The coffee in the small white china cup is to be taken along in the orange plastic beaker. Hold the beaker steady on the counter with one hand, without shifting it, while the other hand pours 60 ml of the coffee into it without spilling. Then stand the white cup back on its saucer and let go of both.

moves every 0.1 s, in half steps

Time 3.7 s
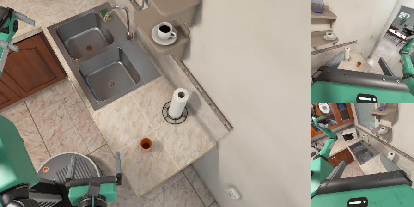C567 R473674280490543590599503510110e481733191 L403671381591535477479491403110e339730441

R496498499 L496498499
R497506500 L500500500
R500518503500502500500 L507504504500498500500
R503536505500506500500 L516512509
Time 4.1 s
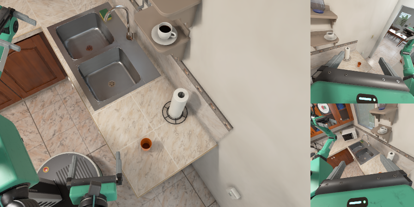C567 R473676281491543590600503509110e481735190 L405672382591535478480491402110e339731441

R507558511500508500500 L524516515501496498500
R508580515500510500500 L536522523501492498500
R511594518498512499500 L548530527503492500500
R513602519498514499500 L556534532503492500500
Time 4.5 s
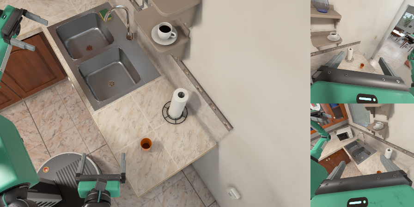C567 R476695284499544590600502501110e476743180 L414678387592535483484493402110e340735442

R513604519500514500500 L560536535501490498500
R513604519500514500500 L561538536500488500500
R513604519500514500500 L560538538502488501500
R511604518498514499500 L560536538503490500500
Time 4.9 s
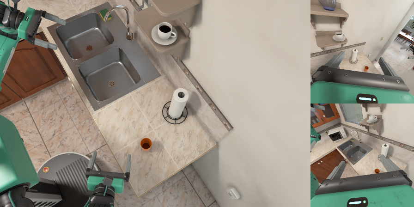C567 R479718289508544590599502490110e464748167 L428686395593536491492494401110e342741442

R511602518498514499500 L558536537501490498500
R513602519500514500500 L561538536501488498500
R513602519500512500500 L560538538503488500500
R513604519500514500500 L561538536503490500500
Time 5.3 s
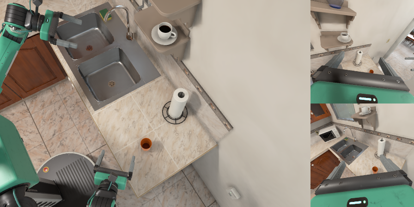C567 R482738292516544588598502481110e455747159 L440693403593535498499495400110e345747442

R513604519500514500500 L561536536501490498500
R513602519498514499500 L561536536501488498500
R514602517498514499500 L561536536503490500500
R514602520500514500500 L561536536503490500500
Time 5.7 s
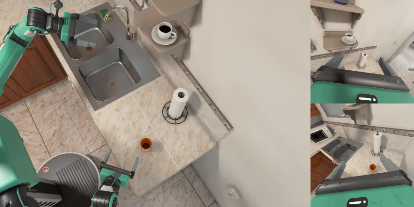C567 R486764297526545586595501470110e455749159 L456703412593535506507497400110e350751440

R516602521500514500500 L561534536501490498500
R516600521498514499500e526546528 L561536533501490498500
R516600521498514499500e523558528 L562534535501490498500
R517600523498512499500e521570534 L562532535501490498500
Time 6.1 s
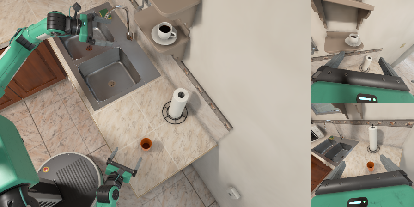C567 R490786302534545582592501461110e459759164 L471711420593535513515497401110e356755438

R517602523498512499500e515580534 L562532535503490500500
R518598526498512499500e512586539 L562532532503492500500
R519600527500512500500e506588542 L565532532501492498500
R519598530500512500500e498594543 L565528532501492498500
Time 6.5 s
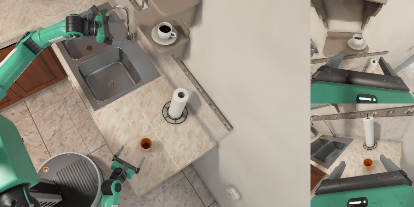C567 R495809308541545579588501453110e462776171 L485718427592535519521499402110e364758435

R521596531498510499500e481612547 L565528532501494498500
R522596532498510499500e466624552 L566526530501494498500
R524596536501510498500e449630559 L568524529501494498500
R527592539501508498500e440628567 L567520526501494498500
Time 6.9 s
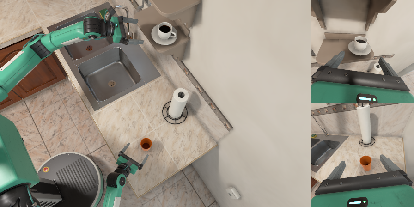C567 R499828315546545576586500448110e455801182 L499724433591535523524500403110e373759431

R529590540498508499500e438618576 L563518525
R527580542e452592575 L557514520
R527566542e471562568 L547508516500498500500
R523548535501502498500e482542555 L533504510
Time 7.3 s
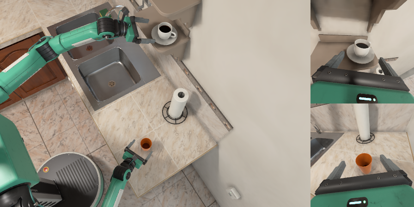C567 R506847325549546574584500445110e444821196 L513728438590535525526500404110e382757426

R515530523e484532544 L520500504
R507514511e488522529 L507498501
L500496500
hold
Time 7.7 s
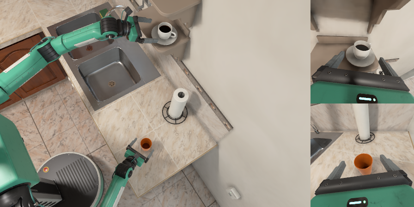C567 R508851327549545574583500445110e441826202 L516728439590535525527500404110e385756424

hold
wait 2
L496498499
R496496499 L493496496
hold
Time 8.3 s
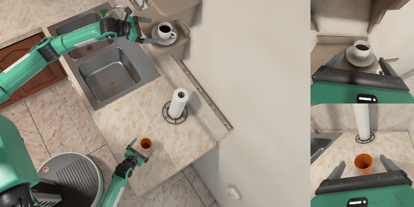C567 R508850327549545574583500445110e441826202 L515728438590535525527500404110e385756424

hold
hold
L499498502
R500504503 L504500501501500498500
R502512504501500498500e487514515 L513500503501500496500
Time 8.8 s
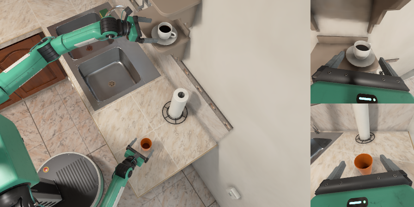C567 R508850327549545574583500445110e441826202 L515728439590534525527500404110e385756424

R505524507505500497500e474524525 L526504506501500496500
R506536508508500497500e467528530 L536506513501500496500
R511546512508500494500e466530537 L542508512501500496500
R513550516508500494482e469530542 L543508511503500497488
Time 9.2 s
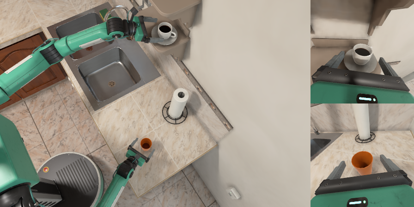C567 R509857329550541576583500445110e434832207 L522729441591532525526500404110e390755420

R511548515507502495500e476524540 L542506512
R510538513507502495483e486516535 L538504511500500500476
R507526511505500497500e495508527 L526504506
R503514508e502504520 L516502503
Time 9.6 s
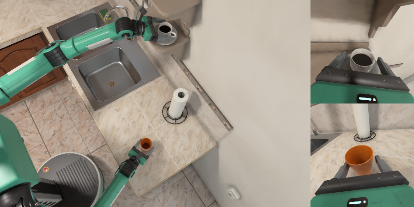C567 R512868332552535578583500445081e430836214 L533731444592531525526500403087e397751414

R502506504 L504500501501498498500
R499500502 L498498499
hold
R497498500500500500476 L496496499500500500477
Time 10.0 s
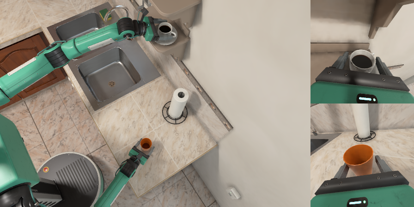C567 R512868333552535578583500445081e430836215 L534732444592531526527500404086e398751413

R498498499
hold
hold
hold
R497498500501500498492 L496498499498500499494
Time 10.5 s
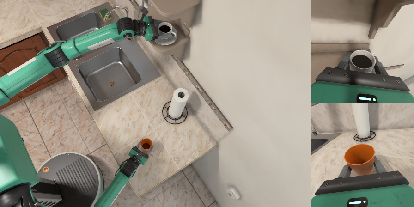C567 R513868333552535578583500445063e430836215 L534731444592531526527501404068e398751413

hold
L496498499500500500500
hold
hold
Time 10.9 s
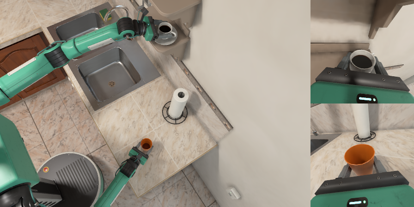C567 R512868333552534578583500445063e430836215 L534731444592531525527500404068e398751413

R498500499 L497490497
L494478498
Re498504509 L480468493
L462466489
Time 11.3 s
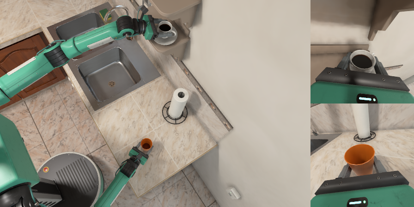C567 R513868333552534578583500445063e429836215 L533729444592531525527500404068e397749414

R496502499 L436476482
L416488475
L407502470500502500500
L411512463500504500500
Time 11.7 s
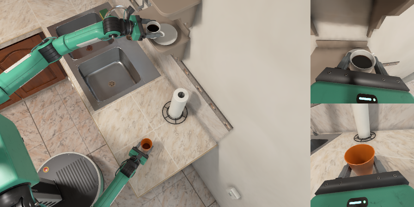C567 R513868333552534578583499445063e429836216 L517726439592530526527500404068e385756424

L429532447499508502500
L448550432499512502500
L466564423499514502500
L475570421499516502500
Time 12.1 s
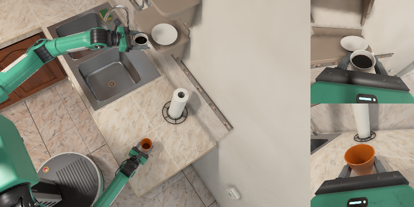C567 R512868333552534578583499445063e429836216 L505736426593531519520500402068e374767429

L481574421500516500500
L485576422500516500500
L489578420499516502500
L489576420499516502500
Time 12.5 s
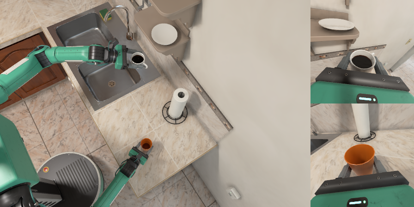C567 R512868333552534578583499445063e429836216 L502751412594532509510500400068e370778427

L489576420499516502500
L489576420500516500500
L489576420500516500500e490540484
L488578421499516502500
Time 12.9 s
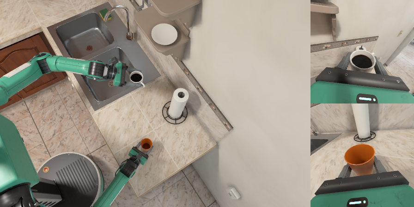C567 R512868333552534578583500445063e429836216 L500770393594533497497500400068e367788424

L487576423499516502500
L488576421502516501500
L488574421502516501500
L488576421499516502500e498536477
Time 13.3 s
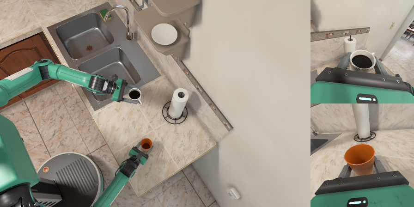C567 R512868333552534578583500445063e429836216 L498787376593534486485500401068e366797419

L487576423499516502500e498534477
L488576421499516502500e498534475
L488576421500516500500e501534472
L487576423500514500500e501532472
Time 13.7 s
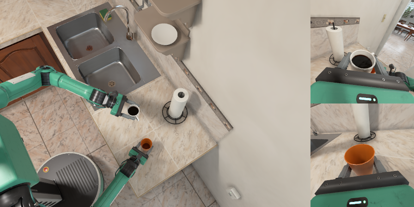C567 R512868333552534578583500445063e429836216 L497805360590535475473500404068e365805413

L487576423499514502500
L488574424500516503500
L492572430500514506500
L492570435499512507500
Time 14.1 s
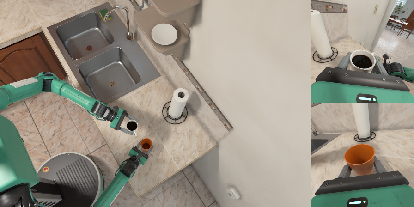C567 R512868333552534578583500445063e429836216 L495822344586537465463499407068e366812407

L497568442501512511500
L500566450503510515500e534490487
L504558461503508521500
L508552472505506525500
